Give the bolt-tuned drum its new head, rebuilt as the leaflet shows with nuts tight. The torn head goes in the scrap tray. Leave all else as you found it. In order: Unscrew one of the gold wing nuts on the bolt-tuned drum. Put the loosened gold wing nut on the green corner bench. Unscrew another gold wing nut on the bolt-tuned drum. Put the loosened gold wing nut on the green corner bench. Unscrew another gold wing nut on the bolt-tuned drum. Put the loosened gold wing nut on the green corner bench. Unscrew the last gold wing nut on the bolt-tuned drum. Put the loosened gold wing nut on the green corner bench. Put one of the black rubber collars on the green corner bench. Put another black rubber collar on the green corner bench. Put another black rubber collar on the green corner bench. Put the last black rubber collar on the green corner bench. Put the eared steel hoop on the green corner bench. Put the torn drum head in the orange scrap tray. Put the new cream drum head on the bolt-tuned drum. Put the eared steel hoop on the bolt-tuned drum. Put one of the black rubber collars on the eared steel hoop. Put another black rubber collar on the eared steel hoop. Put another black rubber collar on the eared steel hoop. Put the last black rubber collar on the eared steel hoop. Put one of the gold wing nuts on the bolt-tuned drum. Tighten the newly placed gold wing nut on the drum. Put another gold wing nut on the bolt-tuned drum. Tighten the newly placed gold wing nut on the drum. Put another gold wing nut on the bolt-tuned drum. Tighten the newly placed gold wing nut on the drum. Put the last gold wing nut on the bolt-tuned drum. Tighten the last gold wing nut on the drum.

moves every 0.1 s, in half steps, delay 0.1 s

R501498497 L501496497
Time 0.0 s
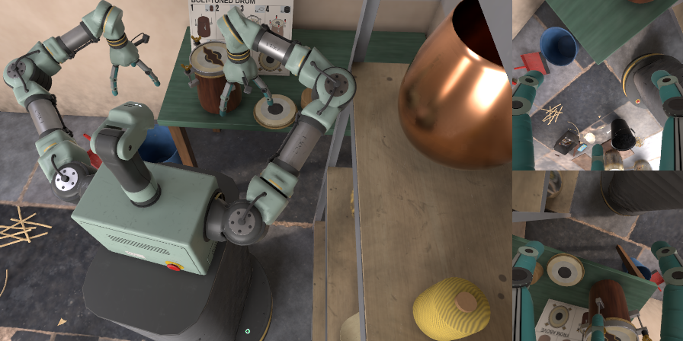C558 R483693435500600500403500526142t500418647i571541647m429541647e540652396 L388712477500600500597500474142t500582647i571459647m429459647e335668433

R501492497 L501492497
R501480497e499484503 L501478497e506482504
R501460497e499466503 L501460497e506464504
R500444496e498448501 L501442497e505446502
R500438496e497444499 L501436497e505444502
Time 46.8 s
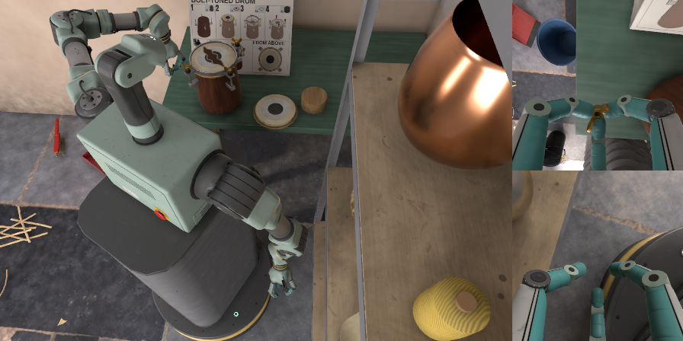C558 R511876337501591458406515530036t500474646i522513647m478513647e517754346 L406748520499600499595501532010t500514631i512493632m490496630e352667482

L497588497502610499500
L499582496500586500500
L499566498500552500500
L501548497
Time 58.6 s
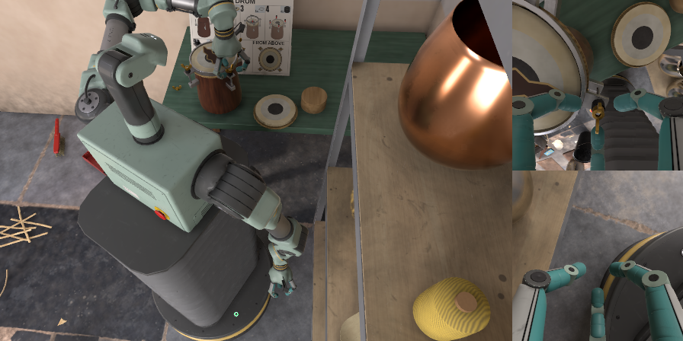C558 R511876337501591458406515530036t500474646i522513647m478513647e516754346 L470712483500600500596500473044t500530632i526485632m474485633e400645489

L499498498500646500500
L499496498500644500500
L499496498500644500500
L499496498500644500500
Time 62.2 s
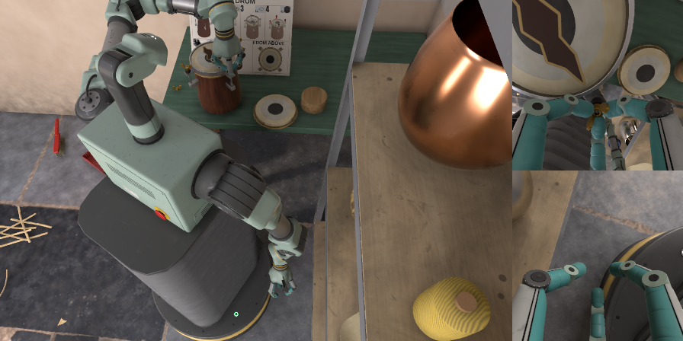C558 R511876337501591458406515530036t500474646i522513647m478513647e516754346 L470712482499600500563500578010t500514632i513493631m490495631e401650491

L500496500500352500500t500495496i491504494
L499496498500352500500
L497496499500354500500
L497496499500354500500
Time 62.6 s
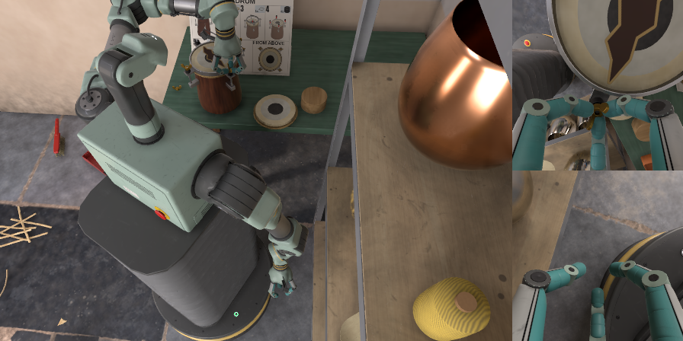C558 R511876337501591458406515530036t500474646i522513647m478513647e516754346 L470712482499600500479500598010t500515632i513493631m490496631e401654491

L497496499500354500500
L497496499500352500500
L497496497500352500500
L497496497500362500500
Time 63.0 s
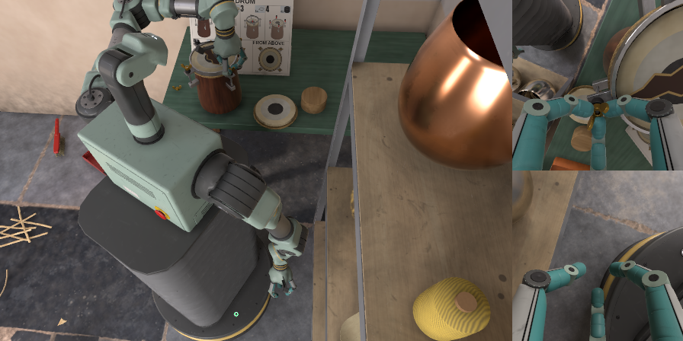C558 R511876337501591458406515530036t500474646i522513647m478513647e516754346 L470711483500600499411500546010t500515632i513493631m490496631e401659492

L497496497500402500500
hold
hold
hold
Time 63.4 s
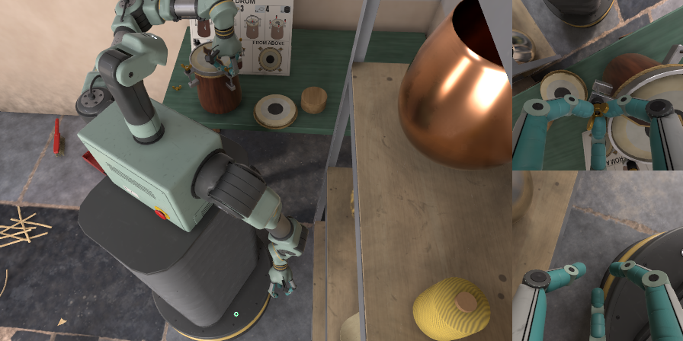C558 R511876337501591458406515530036t500474646i522513647m478513647e516754346 L470711483500600499400500504010t500515632i513493631m490496631e401662492

hold
L498496494t500497498i496502497m504501498
L498496494500506500500t500500501i499500500m501500500
L497496492500508500500t500502500i501499500m499499500
L497496492501518502500t500503500i503499500m498499500
L497496492501556502500t500504499i504498499m497498499
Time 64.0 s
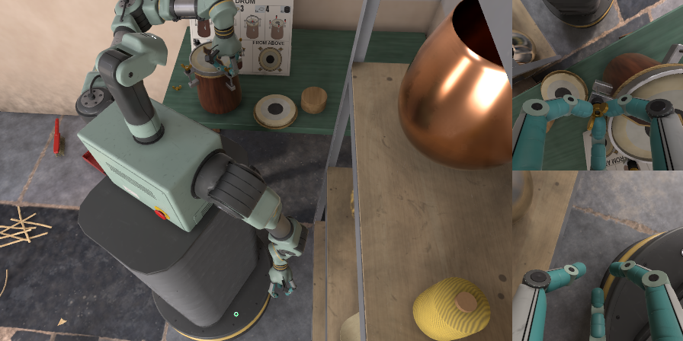C558 R511876337501591458406515530036t500474646i522513647m478513647e516754346 L470711483500600499400500508014t500516632i514492632m488495632e401662492

L498496494500602500500t500509501i507496500m492495500
L499498496500634500500t500515501i511494501m485490500
L501498497500644500500t500511501m485488500
L501498497500646500500m487488500
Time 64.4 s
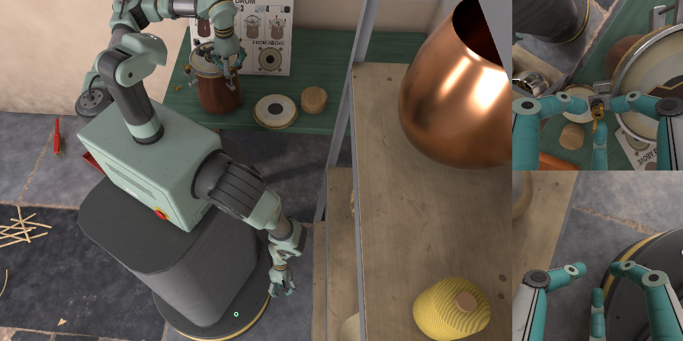C558 R511876337501591458406515530036t500474646i522513647m478513647e516754346 L469711482499600499428500569040t500530633i523487632m475488632e400657492

L501498497500646500500t500500499i503498500m494493500
L499498498500646500500i501499500m501500501
L497498499500646500500t500499500m504503501
L497496499499646498500m505504501
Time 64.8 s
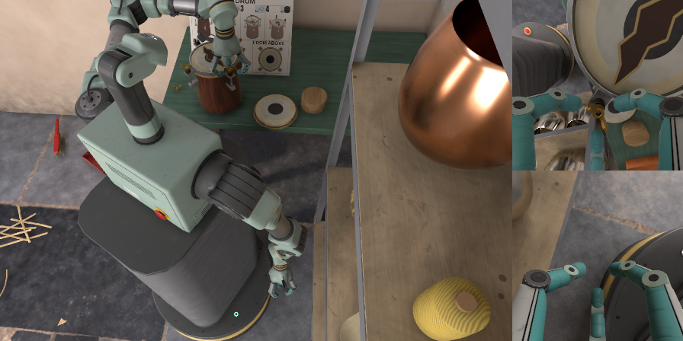C558 R511876337501591458406515530036t500474646i522513647m478513647e516754346 L470711482499600500507500600046t500530632i526485632m471483632e401652491

L499496498499646498500
L499496498499644498500
L499498498502644499500
L499498498500644500500
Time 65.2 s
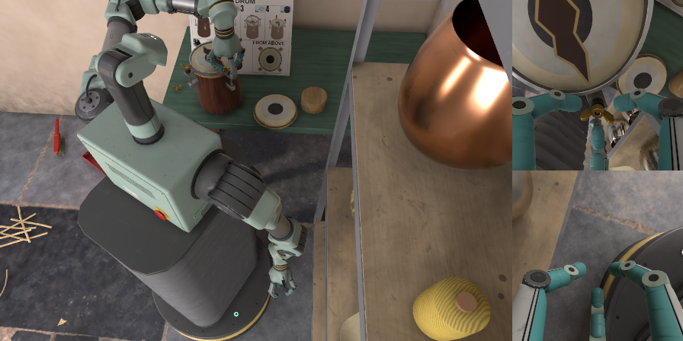C558 R511876337501591458406515530036t500474646i522513647m478513647e516754346 L470711482500600500581500558043t500530633i526485632m474485633e400648490

L497498499502646499500
L497498499500646500500
L497496499500646500500
L499496498500646500500
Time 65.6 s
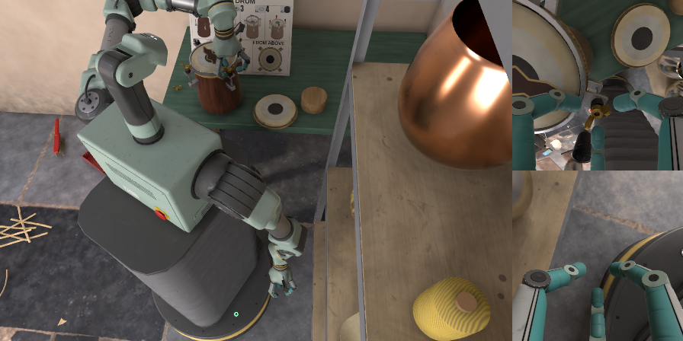C558 R511876337501591458406515530036t500474646i522513647m478513647e516754346 L470711482500600500597500475043t500530633i526485632m474485633e400644489

L499496498500646500500
L499498498500644500500
L497498499500644500500
L497498499500644500500
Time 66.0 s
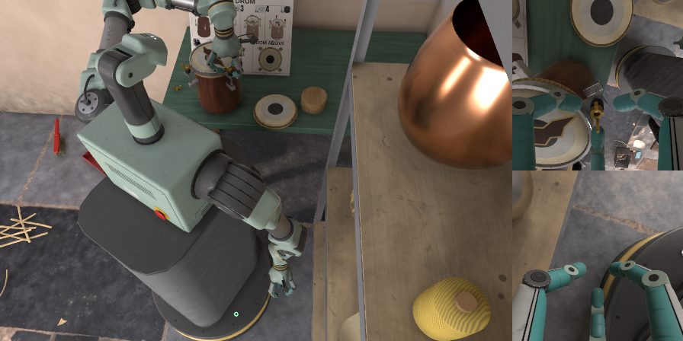C558 R511876337501591458406515530036t500474646i522513647m478513647e516754346 L470711482500600500543500410043t500530633i526485632m474485633e400642489

L499496498500646500500
L499498498500646500500
L499498498500638500500
L497498499500596500500
